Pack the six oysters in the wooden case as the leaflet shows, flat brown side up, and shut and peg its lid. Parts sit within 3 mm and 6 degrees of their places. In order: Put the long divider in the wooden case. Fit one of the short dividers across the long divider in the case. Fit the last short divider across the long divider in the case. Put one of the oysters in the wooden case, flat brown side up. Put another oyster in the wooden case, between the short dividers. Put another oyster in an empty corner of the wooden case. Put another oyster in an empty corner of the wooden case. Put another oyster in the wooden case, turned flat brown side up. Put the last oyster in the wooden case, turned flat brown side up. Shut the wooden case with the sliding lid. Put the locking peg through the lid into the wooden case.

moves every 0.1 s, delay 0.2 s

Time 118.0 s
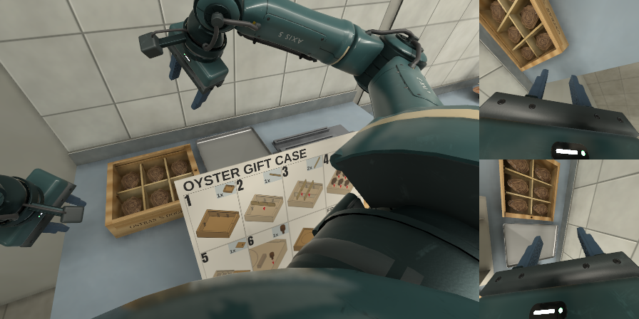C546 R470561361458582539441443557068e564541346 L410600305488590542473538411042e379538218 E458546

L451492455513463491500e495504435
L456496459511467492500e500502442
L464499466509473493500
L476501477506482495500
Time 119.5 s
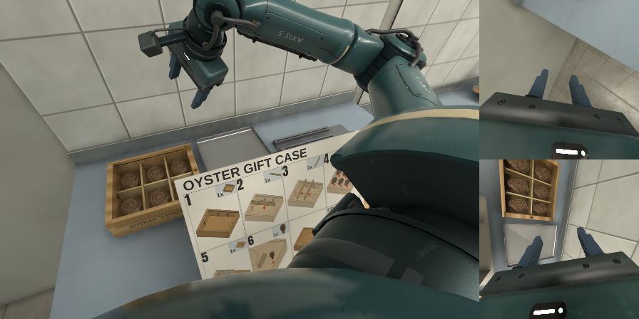C546 R470561361458582539441443557068e564541346 L383596279470582549543557430042e377541182 E458546

B496476476
B495471472
B496471472
B496474475
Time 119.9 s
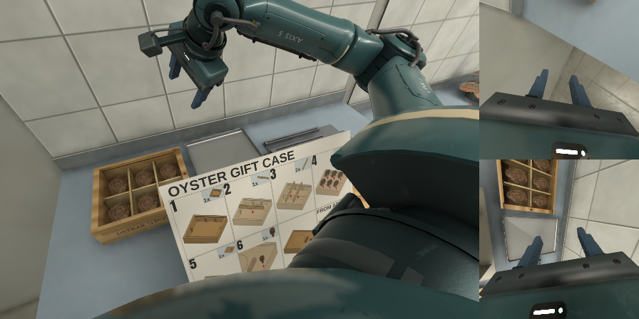C546 R470561361458582539441443557068e566541346 L383596279470582549543557430042e378541184 E458546

B497481481
B498490490
B499495495
L498501499 B500492492
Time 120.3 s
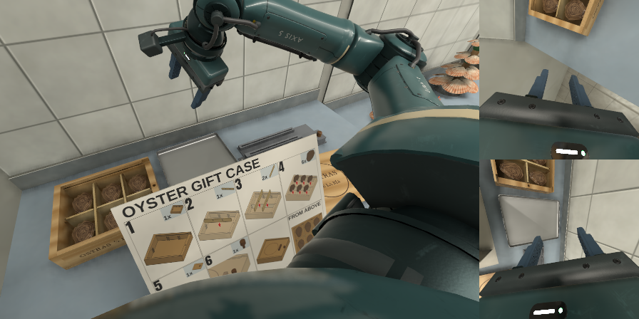C546 R470561361458582539441443557068e563541346 L383596279470582548543557430042e377541181 E458546

B500484484
B499475476
B499471472
B499470472
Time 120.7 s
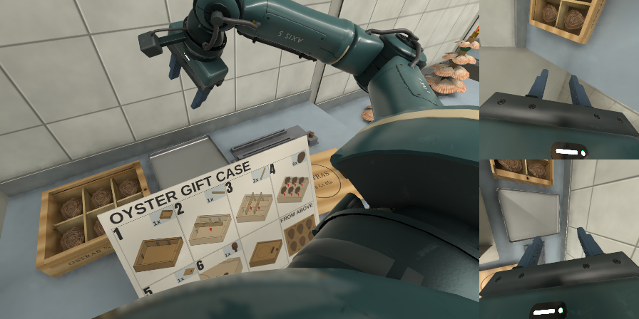C546 R470561361458582539440443557068e566541347 L383596279470582549543557430042e378541184 E458546

B499475476
B499482483
B500491491
hold
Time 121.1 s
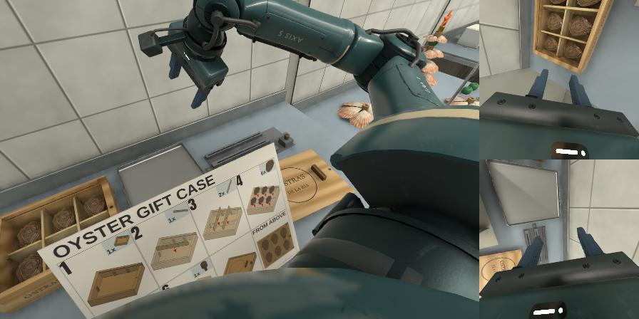C546 R470561361458582539441443557068e564541346 L383596279470582548543557430042e377541182 E458546

hold
hold
hold
hold
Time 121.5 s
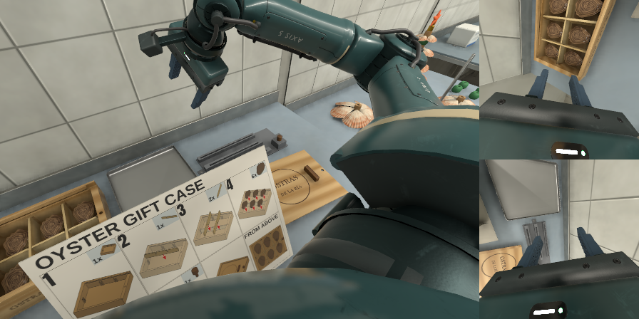C546 R470561361458582539440443557068e564541346 L383596279470582549543557430042e377541182 E458546

hold
hold
E505500
E524501
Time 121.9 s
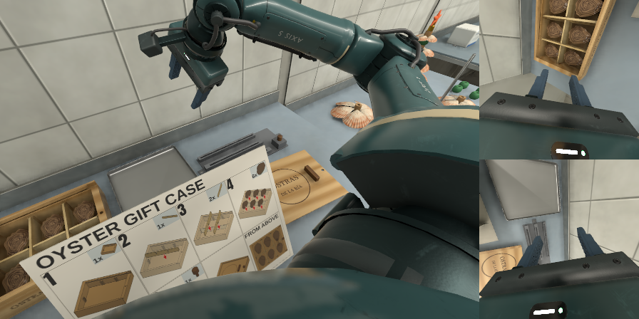C546 R470561361458582539441443557068e564541346 L383596279470582549543557430042e377541181 E458546

E555501
E584501
E601501
E595500
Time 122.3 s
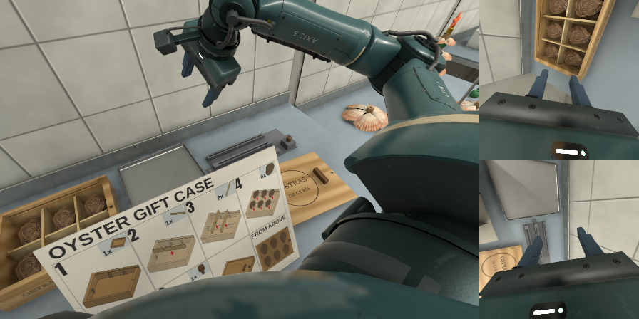C546 R486561363463582544448443564068e577541337 L390596293476582552534557425042e372541197 E465546

E568500
hold
hold
hold
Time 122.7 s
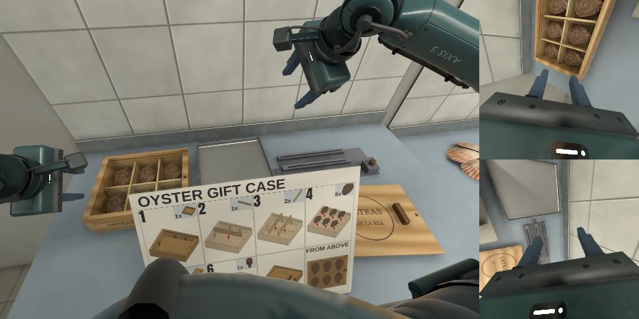C546 R535561359481582554474443578068e611541302 L420596329497582557505557418042e369541245 E486546

hold
hold
hold
R510503494499506503500
R523506486499513507500
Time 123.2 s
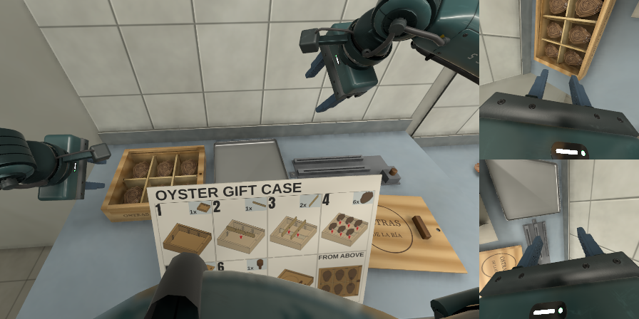C546 R539561358483582555477443579068e613541298 L423596331499582557502557418042e369541250 E488546

R537510478498521511500
R546515472497528514500
R551520469497531516500
R551523468497530516468
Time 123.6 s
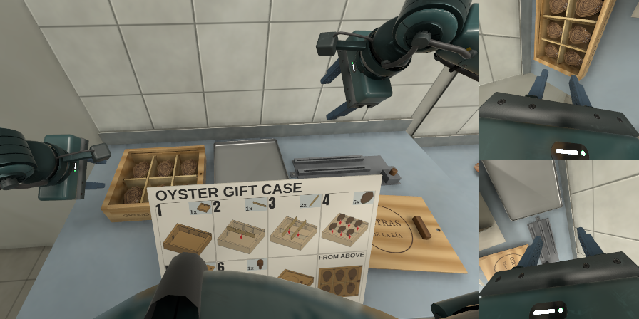C546 R551564351486581556502443582068e623541283 L423596331499582557502557418042e369541249 E488546

R552527468496530516500
R551531468496531516500
R552535468497531516500e502481429
R551537468497530515500e496483436
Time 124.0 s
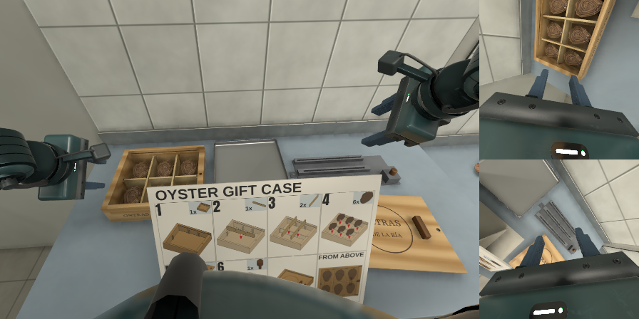C546 R572575338492582557550454573052e632533252 L423596331499582557502557418042e369541250 E488546

R552541468497531516500e491485444
R552545468496531516500e489487455
R551548468496530515500e490493465
R549550468496529515500e492498474
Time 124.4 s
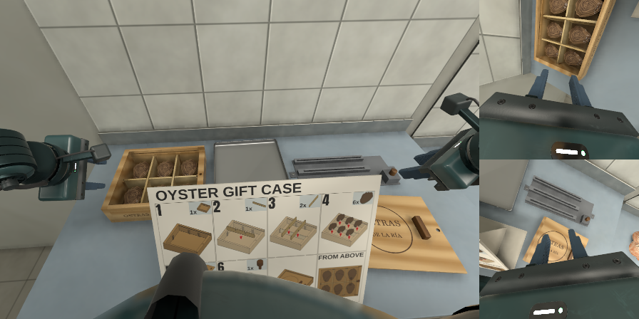C546 R594591325498583555586473543036e629527228 L423596331499582557502557418042e369541250 E488546

R544547472497526513500
R536540477498522510500
R524528484498515507500
R514517490499508504500
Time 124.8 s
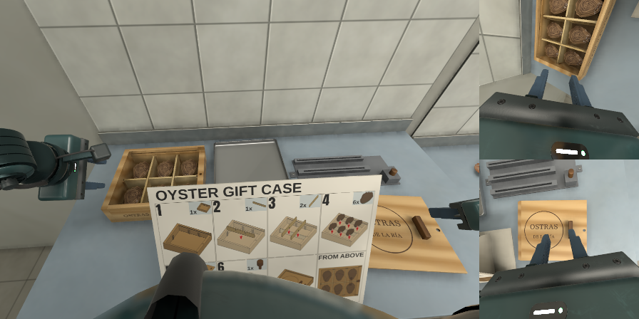C546 R613611312502586552600494506036e626527220 L423596331499582557502557418042e369541250 E488546

R506508496499504502500
R503503499
hold
hold
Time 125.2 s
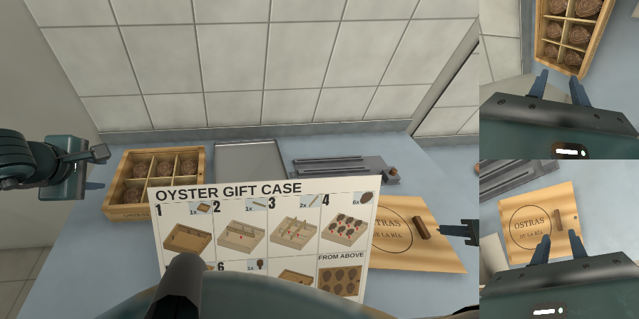C546 R618618309503587550600500494036e626528219 L423596331499582557502557418042e369541250 E488546

hold
R499509506 L493498507495500498500
R499519512 L485497515489500495500
R500531520 L476501526483501492500
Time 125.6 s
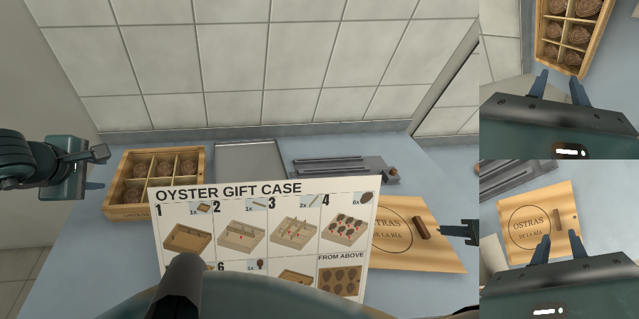C546 R619619310503587550600500495036e627529221 L422596332499584555503555416042e369540250 E488546

R500537523 L470508532478501489500
R499531519 L470516531478501489500
R500521513 L473522528480501490500
R501515508 L474527524482501491460
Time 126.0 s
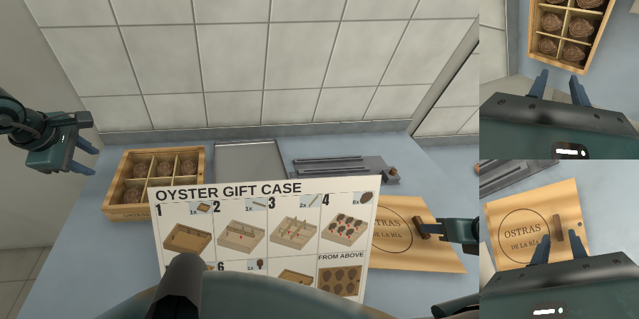C546 R618633318503587550600500495036e631538233 L411599344512595529507528404042e374539260 E488546

R500510505 L477529521484501492460
R500505503500499500464 L482527517488501494460
R500502501 L488519511493500497467
R500496500500500500500 L492511506496500499500
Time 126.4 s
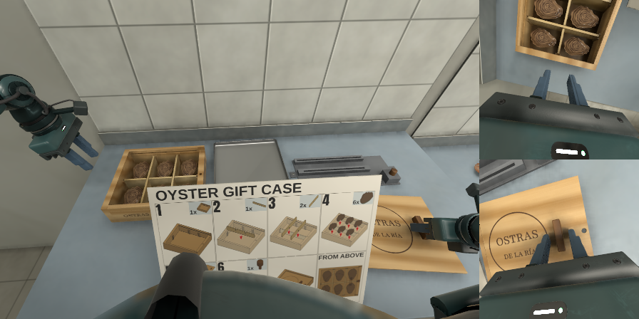C546 R618637320502587550600500495034e632540237 L403610353525597506507504400024e385546276 E488546

R500486500 L496505502
R500474500 L498503501
R499460501e496487479 L498501500500499500500
R494456505500504501500
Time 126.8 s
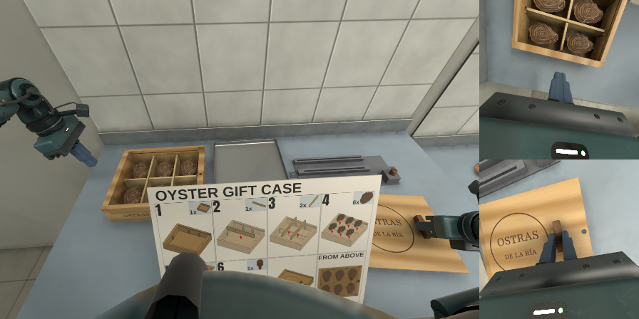C546 R618632320502587550600500495013e631538235 L401613355526597502507500400000e389548280 E488546

R483464517500515501500
R472478529500526500500
R464486538500533499500
R461490541501537499500
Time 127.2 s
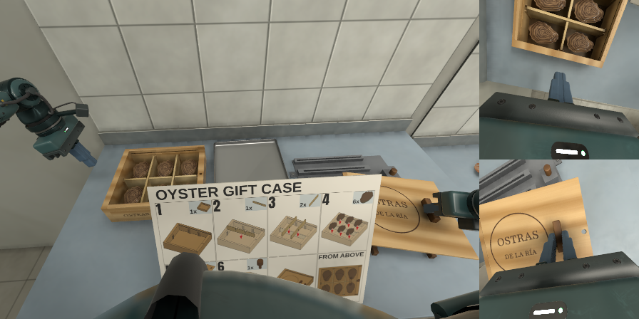C546 R612617327512587548597500475013e631539237 L401613355526596502507500400000e389548280 E488546

R460492542501539500500
R458493542501540500500
R455492543500540500500e458493599
R453492543500541500500e445492589
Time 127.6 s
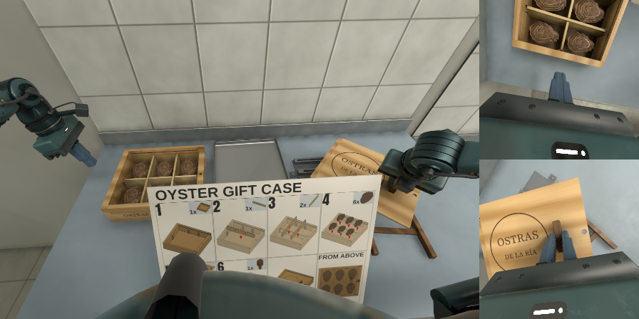C546 R596614344536587534569500428013e627541276 L400613355526597502507500400000e389548280 E488546

R453491541501541500500
R450493538501538500500
R451496530501520500500
R452500522501500500500
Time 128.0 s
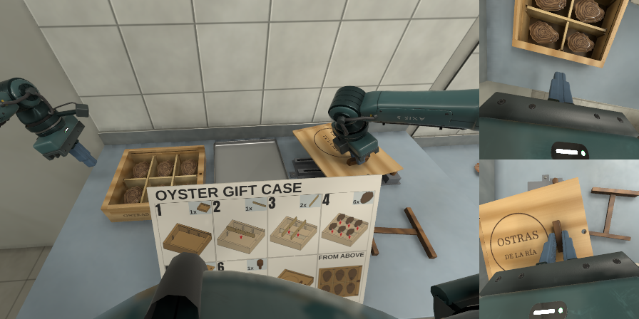C546 R576611361549587507517499401013e602540308 L401613355526597502507500400000e389548280 E488546

R456503511501479500500
R458506504501465500500
R457507500501459501500e495496503
R457507498500458501500
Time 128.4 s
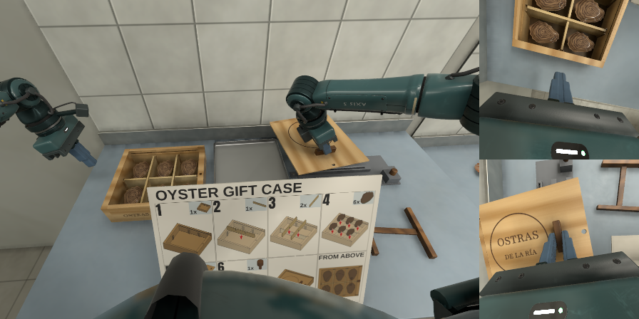C546 R557612367547587518538499407013e590541316 L401613355526597502507500400000e389548280 E488546

R456507497500458500500
R456507497500459500500
R454508496500458500500
R456507496500460501500e496498502
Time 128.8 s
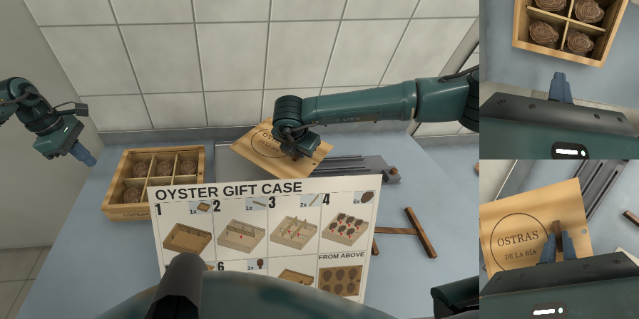C546 R538615366527587542585499447013e588540317 L401613355526596502507500400000e389548280 E488546

R460507496500464501500
R468504496500471501500
R478503497500480500500
R487501498500489500500
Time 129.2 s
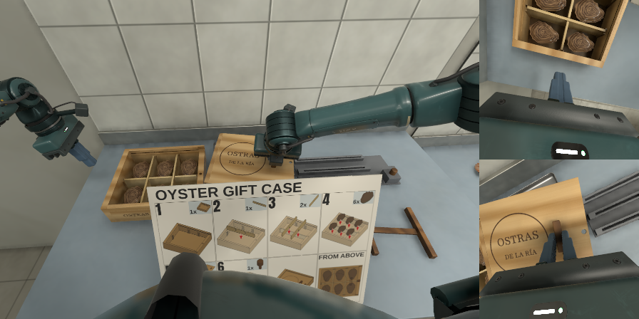C546 R521618364502587550600500496013e587540318 L400613355526596502507500400000e389548280 E488546

R495501499500495500500
R498500500500498501500
R500500500
hold
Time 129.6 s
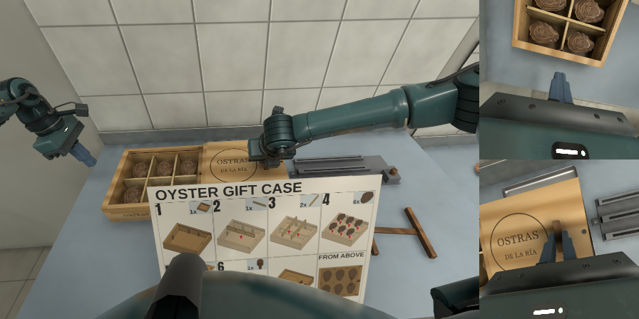C546 R518618363497587550600500508013e586540318 L401613355526596502507500400000e389548280 E488546

hold
hold
R499509501 L503510500
R498517502 L505522501
R495517501 L507535502500501501500
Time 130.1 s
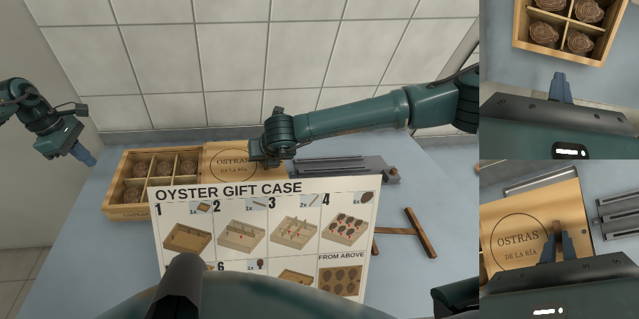C546 R518618364496587550600500507013e586540318 L401613355526596502507500400000e389548280 E488546

R492511501 L509543502
R491508499 L509541501500501500500
R491506499 L508534501
R488503499e489499504 L506519501
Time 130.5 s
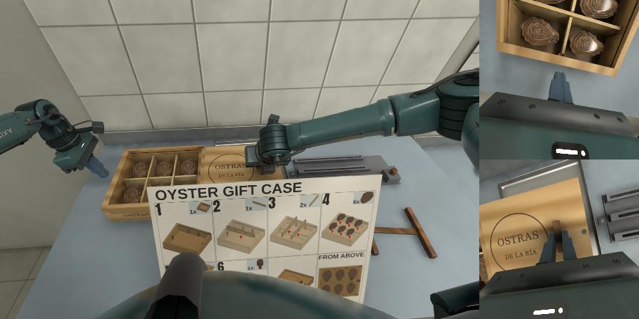C546 R515625364497587550600500507013e582545319 L404630356526597501506500400000e395556283 E488546

R485501499 L504508501
R482499499
R481499498 L501500500
R484499498
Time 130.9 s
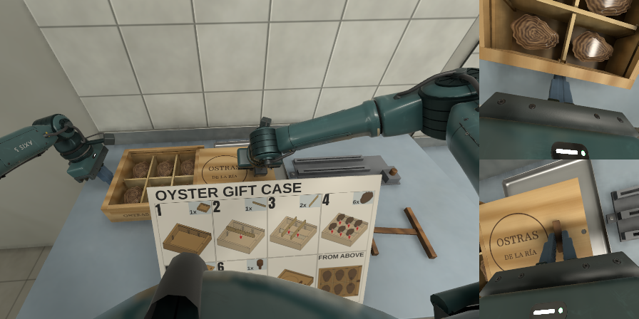C546 R509626364497587550600500507013e577545321 L406636356526597502506500400000e397559284 E488546

R488499499500499501500
R493500500
R497500500 L500499500
hold
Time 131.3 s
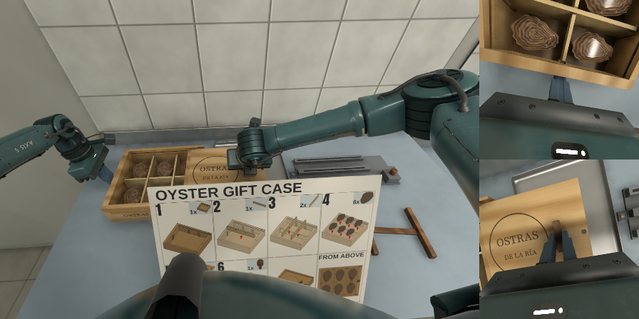C546 R504626363496587549600500508013e573546322 L406636356526597502506500400000e397559284 E488546

hold
hold
R489499499
R477499498500500500510
R468499497500500500504
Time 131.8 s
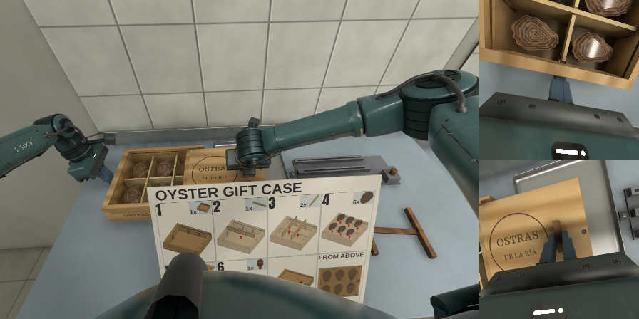C546 R503626363496587550600500508013e571547322 L406635356526597502506500400000e397559284 E488546

R465499496e468502504
R462500496
R460500497
R459500496
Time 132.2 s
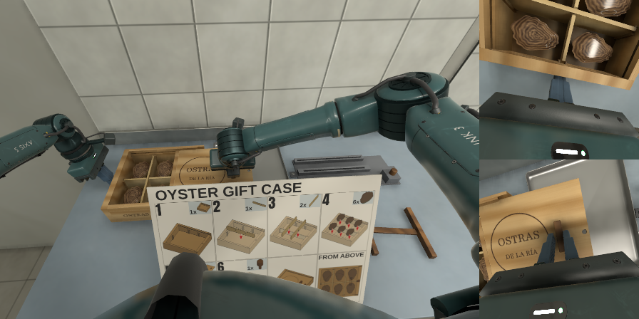C546 R490626362496587549600500508017e558548324 L406635356526597502506500400000e397559284 E488546

R459500496
R460500497501500500500
R460500497
R464499497
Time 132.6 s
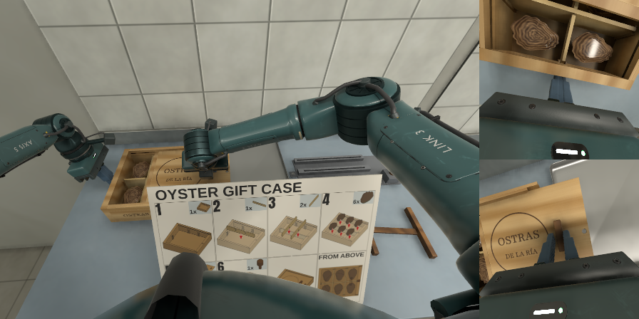C546 R473626360496587549600500508017e543551323 L406635356526597502506500400000e397559284 E488546

R470499497
R480500498
R487500499
R493500500
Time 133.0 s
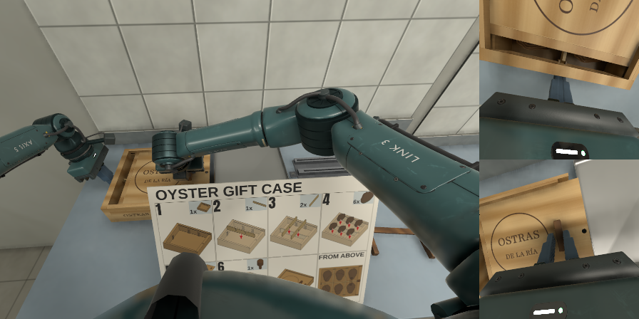C546 R459626359496587550600500508017e530553319 L406635356526597502506500400000e397559284 E488546

R494500500
hold
hold
hold
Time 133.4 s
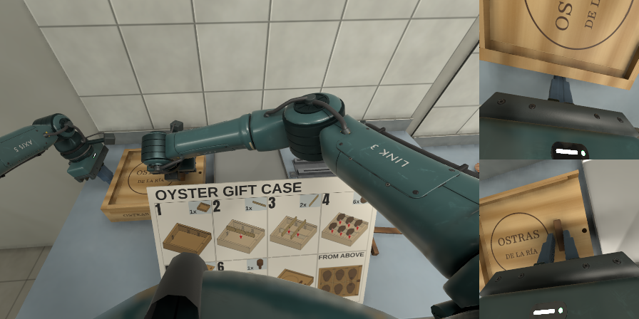C546 R456626359497587550600500507018e528554319 L406635356526597502506500400000e397559284 E488546

R499495497 L494492499
R501487495e506488504 L488481499
R501465495 L487462499
R504448496500499500507 L493449499
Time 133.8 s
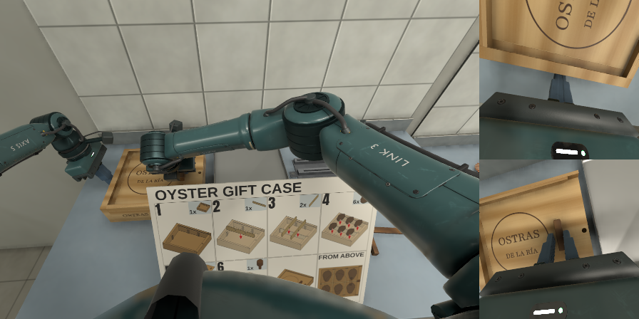C546 R456624358496587550600500508017e529552319 L404632356526597502506500400000e395557283 E488546

R523452499499491495500 L496453499
R544469502497482491500 L498467500
R560484504496475487500 L499480500
R568492502496471486512 L500488500
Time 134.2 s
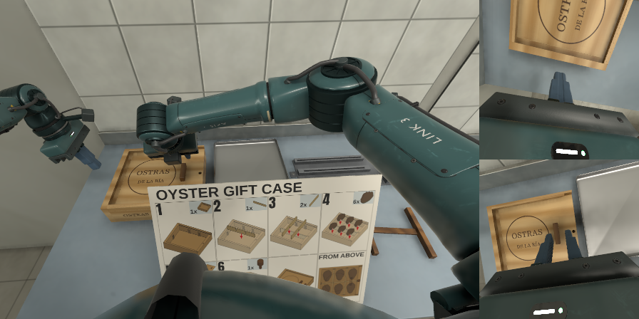C546 R465606358495587548598494521024e541539324 L401614356526597502506500400000e390548280 E488546

R572497500496470485500e568481498 L499495500
R572499500496470485500 L500498500
R573500501496470484500
R573502500496470484500
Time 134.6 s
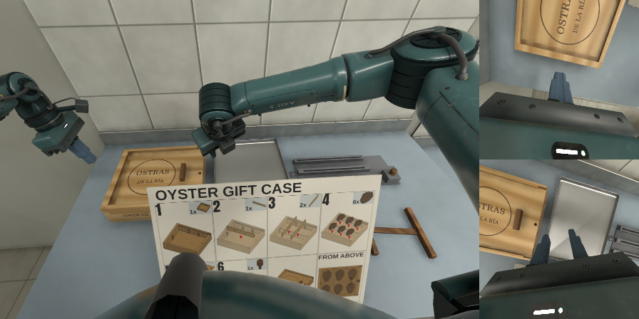C546 R490603358494590543581479555036e562534324 L401610356526597502506500400000e389547280 E488546

R572503500496470485500
R573505500497470485500e554493473
R572506500497470485500
R571507500496470485500
